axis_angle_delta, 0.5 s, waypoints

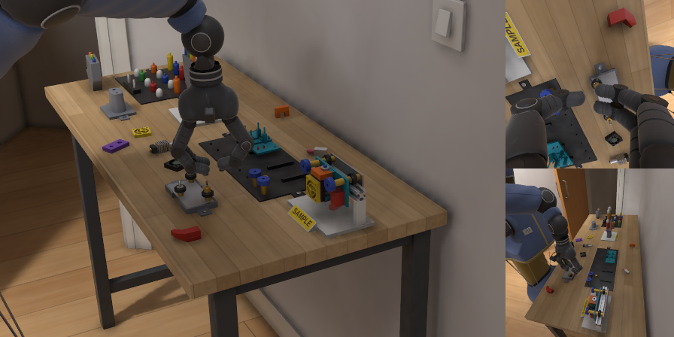R 652 -213 74, 0 0 -100, -98 19 0, 13, tips 0 -19 158, 15 17 160, -15 17 160. Base. Camera 449 -1667 759, 17 89 -42, 98 -21 -5

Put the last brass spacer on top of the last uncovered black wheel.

position: 7.1 4.1 0.1; rotation: 0.00 0.00 -1.00 35.4; gripper: 1.3; thumb: 0.0 0.0 0.0; index: 0.0 0.0 0.0; middle: 0.0 0.0 0.0
base: 0.0 0.0 0.0
